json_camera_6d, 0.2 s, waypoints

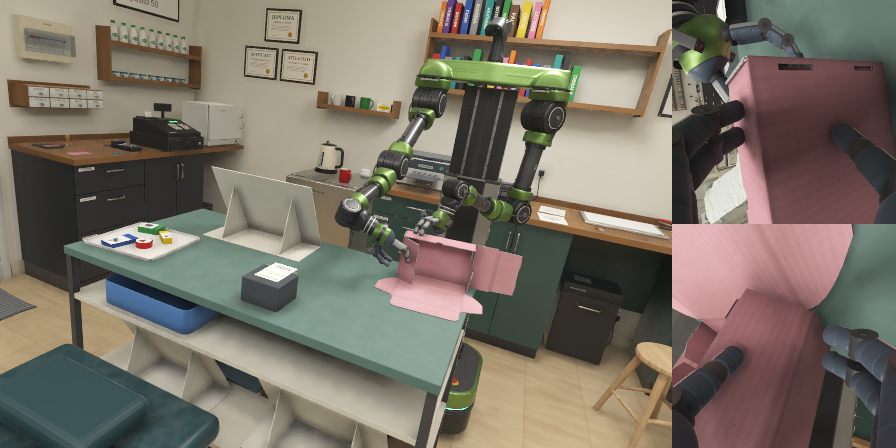R 205 121 1417, 52 74 43, -72 10 69, 61, tips 0 -41 146, 12 38 146, -12 38 146. L 298 57 1470, -69 57 -45, 25 77 59, 68, tips 0 47 145, 12 -38 147, -12 -38 147. Base. Camera 1439, 12 -95 -29
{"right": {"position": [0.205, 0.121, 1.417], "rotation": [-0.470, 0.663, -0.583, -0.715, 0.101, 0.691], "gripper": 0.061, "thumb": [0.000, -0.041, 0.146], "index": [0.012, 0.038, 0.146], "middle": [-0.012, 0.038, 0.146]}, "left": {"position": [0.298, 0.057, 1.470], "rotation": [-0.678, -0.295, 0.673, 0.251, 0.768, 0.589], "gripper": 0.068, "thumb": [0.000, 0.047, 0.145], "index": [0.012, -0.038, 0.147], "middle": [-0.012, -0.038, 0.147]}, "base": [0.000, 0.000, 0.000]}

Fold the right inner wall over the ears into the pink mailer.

{"right": {"position": [0.205, 0.122, 1.417], "rotation": [-0.469, 0.663, -0.584, -0.717, 0.100, 0.689], "gripper": 0.060, "thumb": [0.000, -0.039, 0.146], "index": [0.012, 0.038, 0.146], "middle": [-0.012, 0.037, 0.147]}, "left": {"position": [0.297, 0.059, 1.470], "rotation": [-0.676, -0.293, 0.676, 0.254, 0.769, 0.587], "gripper": 0.053, "thumb": [0.000, 0.041, 0.146], "index": [0.012, -0.033, 0.146], "middle": [-0.012, -0.035, 0.146]}, "base": [0.000, 0.000, 0.000]}
